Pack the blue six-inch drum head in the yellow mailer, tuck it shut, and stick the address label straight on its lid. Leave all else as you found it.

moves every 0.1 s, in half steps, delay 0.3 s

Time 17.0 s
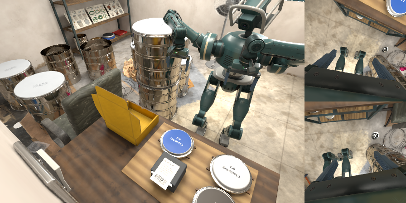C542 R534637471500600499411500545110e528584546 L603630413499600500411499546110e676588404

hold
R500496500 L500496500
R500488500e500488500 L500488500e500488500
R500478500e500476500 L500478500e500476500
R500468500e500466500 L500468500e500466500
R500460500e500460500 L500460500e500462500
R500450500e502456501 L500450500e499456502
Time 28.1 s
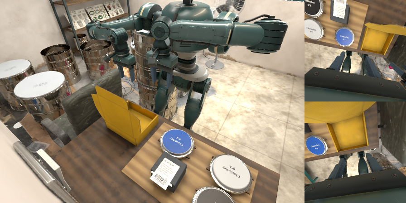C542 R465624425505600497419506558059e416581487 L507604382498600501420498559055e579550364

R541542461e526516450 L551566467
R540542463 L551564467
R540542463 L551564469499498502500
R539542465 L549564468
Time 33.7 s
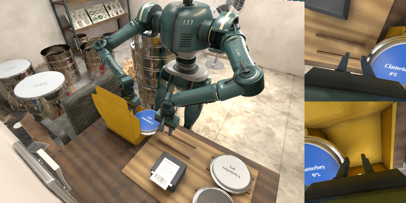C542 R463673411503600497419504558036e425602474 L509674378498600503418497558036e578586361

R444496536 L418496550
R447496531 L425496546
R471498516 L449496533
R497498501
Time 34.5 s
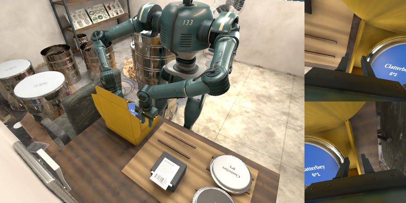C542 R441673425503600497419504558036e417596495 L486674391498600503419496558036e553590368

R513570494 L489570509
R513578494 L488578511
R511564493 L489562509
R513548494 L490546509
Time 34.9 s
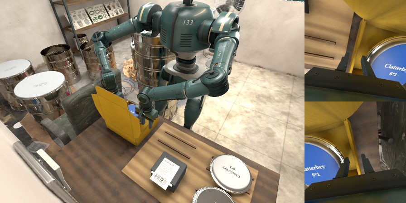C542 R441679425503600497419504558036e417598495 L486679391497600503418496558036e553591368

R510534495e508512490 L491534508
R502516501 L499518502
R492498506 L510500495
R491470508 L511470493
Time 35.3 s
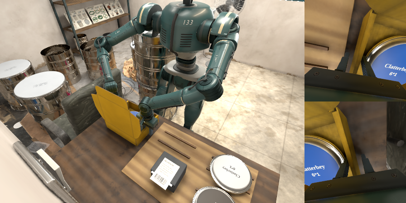C542 R440692425503600497419504558036e420605492 L486692391497600503418496558036e551600372

R495442503 L506442494499500502500
R500416500 L502414494
R498408499498500499514 L499406496499502502514
R485422493490490505500 L499422485493510508500
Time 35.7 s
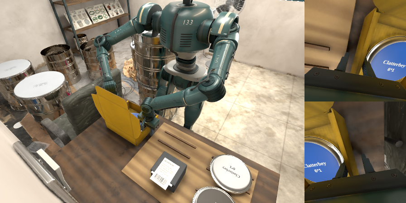C542 R439689426505600496419506558038e420603494 L487689390495600504419494558038e553600371

R475442487480480510500e487466532 L498442474484520516500
R471450486475476511500 L498450470481524519500
R471452486475474511500 L498450470480526521500
R472452484473474512500 L496450469480526521500
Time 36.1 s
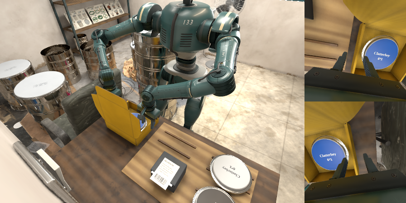C542 R437671425502600491415507553052e416596499 L487671388490600500422493563052e557589366

R472450484473476512500 L496452467480526521500
R472450484473476510500 L496450469480524521500
R472450484475474511500 L497450472482524521500
R471450486475474513500 L497450472482526521500
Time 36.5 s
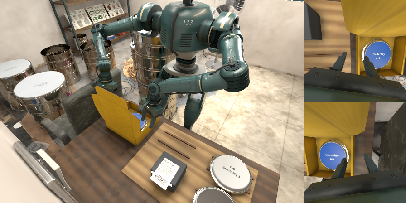C542 R431660422497596471406508534052e415590507 L487660381474596488437492578052e565582362

R473450487473476512500 L498450470480526521500e548474495
R475450487473476510500 L498448470480524521500
R475452485475478511500 L496452473481522519500
R484470490485486508500 L497472484490514511500
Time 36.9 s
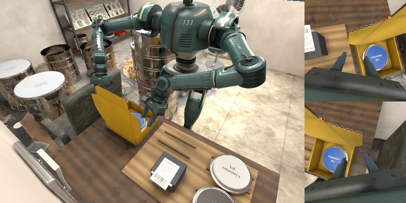C542 R425649419496588452401504515052e415586517 L486649375456588482455496589052e575576360

L498490493
hold
L500500500500500500500
hold
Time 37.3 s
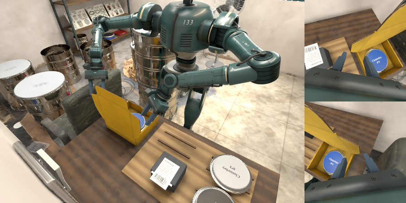C542 R421641417498580440400498501052e416584523 L486641370444580480467501594052e584572360

R500500500
R499500489500500500495 L492500497500500500495
R500498470 L476498490
R498496457 L465496484
R497496453 L462494483
R501498466 L472494490500500500487
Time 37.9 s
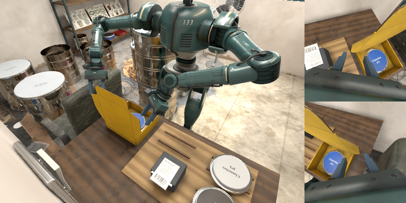C542 R421641415498580440400499501052e415584521 L484641370444580480467501594047e582572360

R506498489500500500486 L490496503
R509500510497508501478 L506500515497492501487
R512500521497520501500e501494515 L514500520497480503500
R524502523496528501500 L513502532496472505503
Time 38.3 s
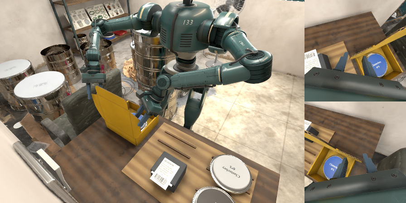C542 R421640407498580440400499501047e414586514 L478640367444580480467501594038e577572360

R533502520493534502503 L508502539496466505500
R545504515493536502500 L501502547498464506500
R554502510493534502500 L492502554497466508500
R555502500491528501500 L481502555497472509500
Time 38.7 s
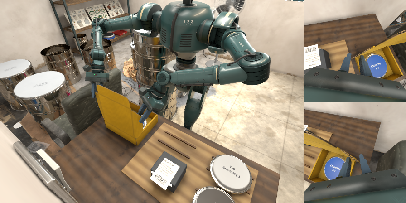C542 R423641411490579440401498514026e415585517 L480640370446579470455503589028e576574360

R549504493492526499500 L478504547497476508500
R542502487494522500500 L475504538498480506500
R535502482496516499500 L474502527501484504500
R525500483499510497500 L475502517501490503500
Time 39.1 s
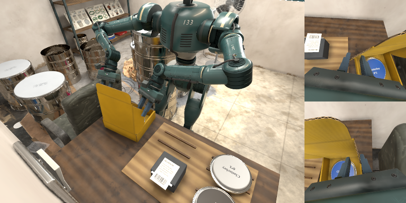C542 R432641413473576441408497539030e415590514 L480641380453576455433503575030e565579362

R518500485 L479502512502496501500
R510500489500500500500 L485500508
L492500504
R491494508503498499500 L510496495502502501500
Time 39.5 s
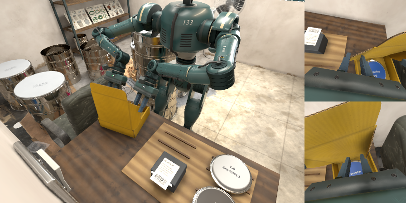C542 R439642411465574443414499551029e416595504 L475641386457574449425502566029e554582366

R474486527505494497500 L535486484505506497500
R470464538505494497500e490456556 L544464481506498496513
R483436538 L538434488503482499500
R495418520503502497500 L532432487508476501540
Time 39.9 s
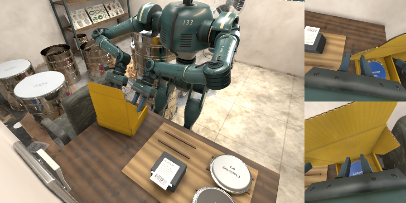C542 R439641410466575443414499551029e416595503 L474641386457575450425501566029e553582366

R504414489509506492500 L530458479522480503540
R511420461514506490500 L534480469532484506540
R515428450516508491500 L533488465533488507540
R515442448515508492500 L531486466533488507540
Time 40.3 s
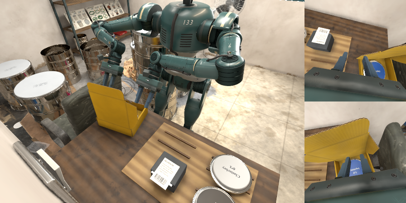C542 R435629417468577444413499549029e414586512 L483629383462578450419499559051e561575363

R515456444513508492500 L527486465533488507532
R514474441514508490500e519476413 L520490460533488507500
R515490442514508490500e520478422 L513492456533488507500
R511500455511506493500e517490443 L505496455533488507500e537508502
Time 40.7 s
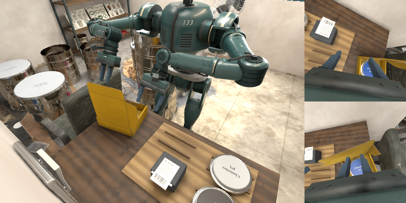C542 R438613408472585455415500553029e414580495 L490626376462586466414481548087e577575360

R505502480505504497500 L491502457533488507500
L486500468525490506500
L492502485512494502500
hold
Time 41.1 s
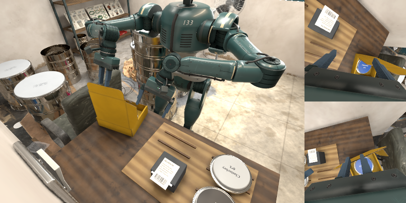C542 R441610396475590465418500558029e418577479 L493624367460590485412466533110e589577360

L500500500500500500500
hold
hold
R507502541502514494500
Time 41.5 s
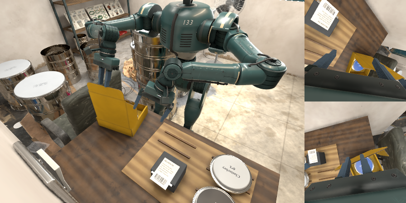C542 R441610396475591466419500558029e418576478 L491624362458590494412460525110e589578360

R517504582503530491500
R519514595504536489500
R515528592504536489500
R511540586504534487500
R508548581504534487500
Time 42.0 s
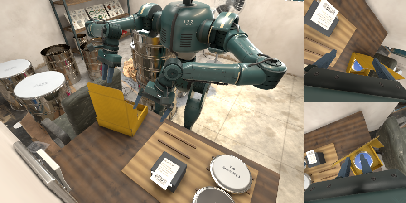C542 R444611407475592470428503569029e417577482 L491624362458590494412460525110e589578360

R507556574506536487500e493518551
R503562565506536489500 L502502501498502499460
R502566556504536489500 L504512506488510498460
R502570551504534487500 L508524509477520499460
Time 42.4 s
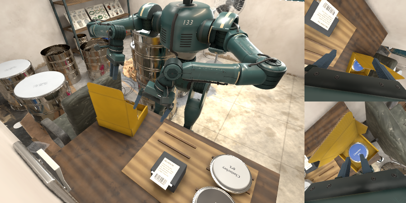C542 R446620425477595479448507585029e414582494 L491624362458590494412460525110e589578360

R501570547504534487500 L511528512471526499460
R500572542506534489500 L511526510471526499461
R500572536504534489500 L509526510472526497500
R500572532504534489500 L509526511472526497500
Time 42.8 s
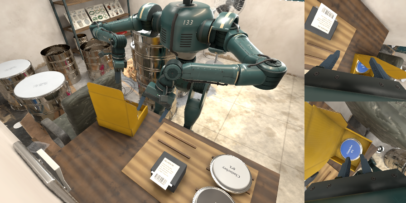C542 R446635437482598488474507596029e414587504 L492627364458590488414465538086e590578360

R499570527504536489500 L509526511472524497500
R501570523504536489500e507518517 L509526511471524499500
R500570519504534489500e506516513 L509526511473526499500
R501570515504534489500e508520509 L509526511473526497500
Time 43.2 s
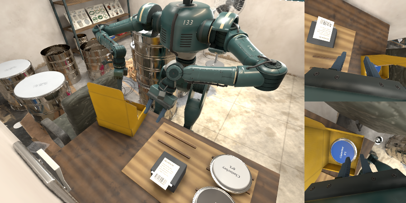C542 R446651444488599495500505600029e415592512 L494633366456587477424477561051e591580361

R502568511504534489500e507522504 L509526511472526497500
R502562507504532489500 L509524511473524497500
R501536503502520494500 L506514506484514499500
L501504503
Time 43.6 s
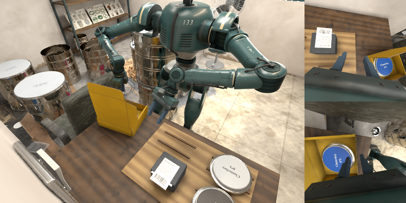C542 R447666448496600500527501596029e417597515 L496639368452581467437493577051e592582361

R500500500
hold
R500506500
R497530501
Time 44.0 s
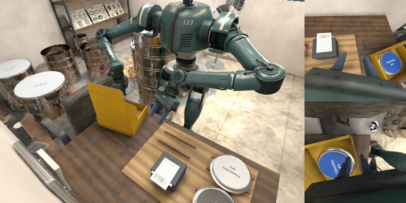C542 R447672448500600502538498592029e418600515 L497641370449578464444502583051e593584361

R497556503
R497558501
R499546502
R500524500
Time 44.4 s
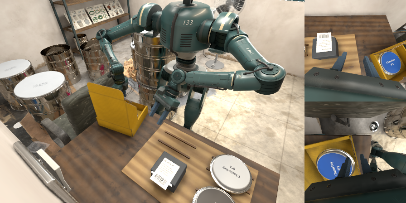C542 R446677449500600502538498592029e418601515 L497641370449578464444502583051e593584361

hold
hold
R500500500500500500471
hold
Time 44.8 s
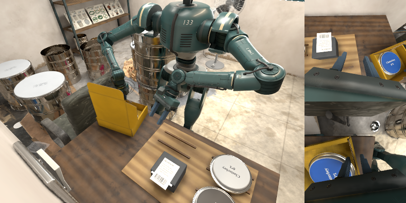C542 R446685449500600502538498592029e420605514 L497641370450578464444502583051e593584361

hold
hold
hold
hold
R503500499
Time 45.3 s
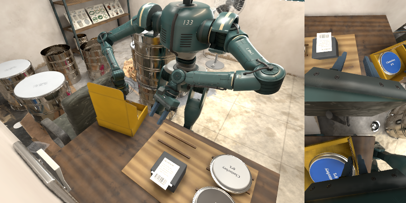C542 R446685449500600502538498592011e420605514 L497641370449578464444502583051e593584361

R518500491501504498500 L496500501500506500500
R534498480500508500500 L489500501500510500500
R542498476500508500500 L487500500500510500500
R540500476500510500500 L487500500500512500500
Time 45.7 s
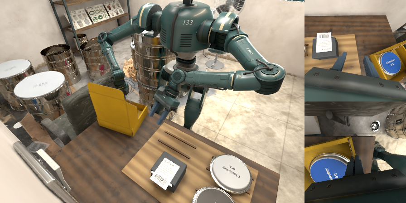C542 R446685448500600501538499592003e420605513 L497641370450578464444502583051e593584361

R539500477500510500500 L487498500498512499500
R537500479500510500500e506512468 L487498500498512499500
R534500480500508500500 L487500502500512500500
R532500481500508500500 L487500502500510500500
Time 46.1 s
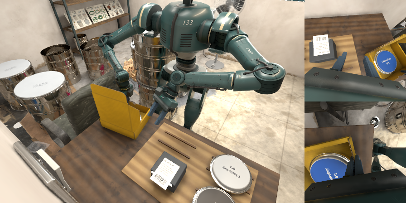C542 R454685444500600502545498589002e421609508 L495641370447578468451502587051e592583361

R531500483500510500500 L487500502500510500500
R529498484500510500500 L489498502500512500500
R527498484500510500500 L489498502500512500500
R524500485500508500500 L489500501500510500500
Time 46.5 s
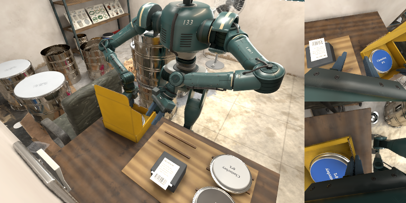C542 R462685439500600502551498586002e423613501 L492641370445578472458503591051e591583361

R516500491 L492500499500506500500
R505500497500502500500
hold
hold
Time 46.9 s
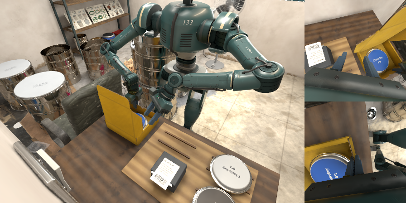C542 R468685436501600502558498582002e426616496 L489641370442578476466503594051e590582361

L482498496500500500495
L463498490
L455496489501500498500
L459496490501498498487
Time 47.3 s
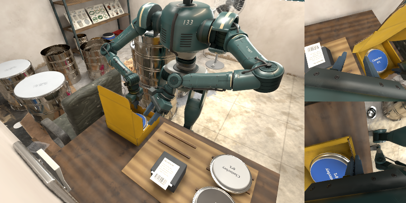C542 R468685436501600501558498581002e426616496 L488641370442578477467503594051e590582361

L478498497
L496500505499498502487
L509500511499488502500
L513502517499474504503
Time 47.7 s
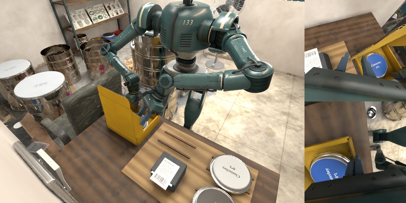C542 R468685436501600501558499581002e426616496 L480640368443579477466503594034e582581360

L508502526499466504500e472514503
L502502537499464504500
L496502543499466504500
L490504547498468506500
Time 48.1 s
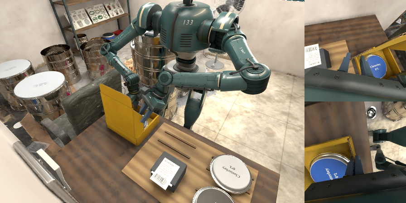C542 R468685436501600501559499581002e426616496 L482640371445578469454503589029e581583360

L482502547498472506500
L475502542498476506500
L473502529501482504500
L477502519501486503500
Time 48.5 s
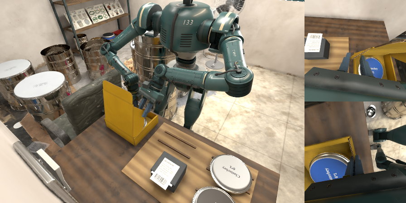C542 R468685436501600501561499580003e426616497 L481641379453576455433503574029e570587362

L477500511
L480500510
L487502506
L497500501
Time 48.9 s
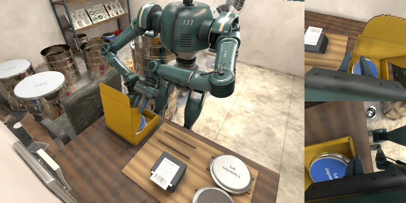C542 R468685436500600502560499580003e426616496 L476641385458574448424501564029e558591366

L519494494503504499500
L541480486505506497513
L545450486504494499500
L535430491502480501500
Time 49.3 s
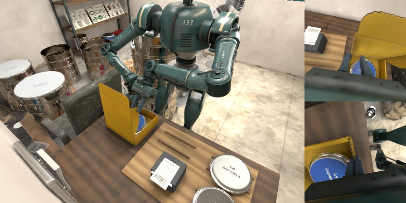C542 R468685436501600501560499580003e426616496 L475641385458575448424501564029e555591367

L518450498500482500500
L504482499501492498500
L501498498
hold
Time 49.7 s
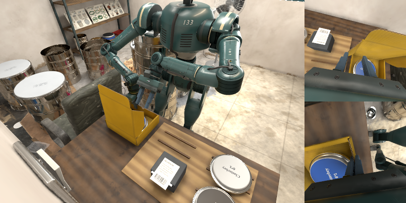C542 R468685436500600502559498581002e426616496 L483630383461576447419500559042e562585364

L501502496500502500503
L503512480500510500500
L504526463501520498500
L493548466501522498500
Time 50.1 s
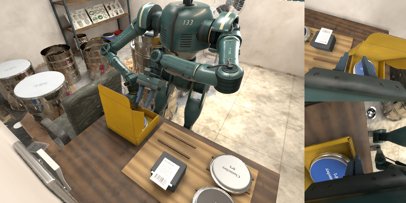C542 R468685436500600502559498581002e426616496 L483629383463576447418500558042e561584364

L477560482498518499489
L472546514497510501500
L476522540497504503486
L477506543
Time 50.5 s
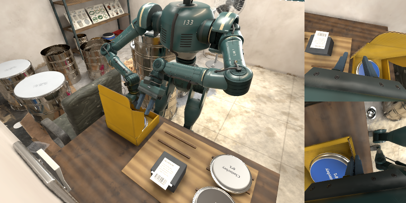C542 R468685436500600502559498581002e426616496 L482637377457577452427501568045e568586362

L477502530
L475500519
L475500513500500500500
L474500508
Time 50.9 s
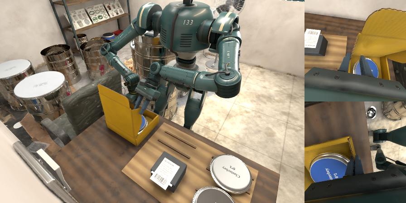C542 R468685436500600501559499581002e426616496 L477641383455575452429502570029e562590364

L478500503
L485500501
L497498501
L526492498502498501500
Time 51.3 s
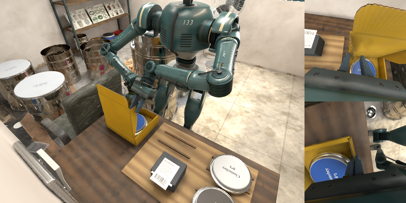C542 R468685436501600501560499580002e426616496 L472641385455575452428502570029e556590367

R503500499500496500527 L551480494502492501513
L554450489502482501500
R500500500 L547428486504474501540
L541442480516476503540
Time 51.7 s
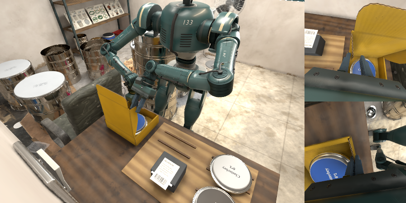C542 R468685436501600501559499581004e426616496 L475640385456575451427502569028e557590366

L537468472528482505540
L535482465533486507540
R500492500 L532486467535488508540
R500456500 L529488465536488506535
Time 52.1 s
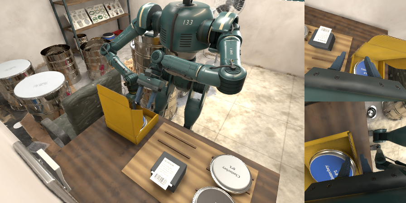C542 R468685436501600501558499581029e426616496 L484629381462579452417495556062e564585363

R498416499500498500500e481466494 L525488462534488505500
R496404499499486504500 L518490460533488507500
R494410498499474508500 L510494457533488507500
R495418496499466510500 L498498455534488505500
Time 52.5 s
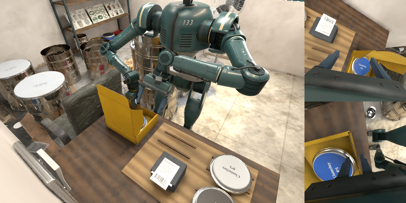C542 R468678436501600501558499581029e425615496 L491626374461587470413477545098e579585361

R494418492499466510500 L488502460532488506500
R491420489499466510500 L489504475520492505500
R489422488499466510500e490456473
R488426485499466510500e489454475
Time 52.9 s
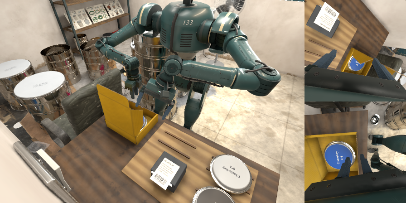C542 R467659435495600499541503591029e421607493 L492624364459591490412463529110e589585361

R487428483499466510500
R486430478499466510500e493452477 L500500500500500500500
R485432476499466510500e493436477
R482436473499466510500e493434483
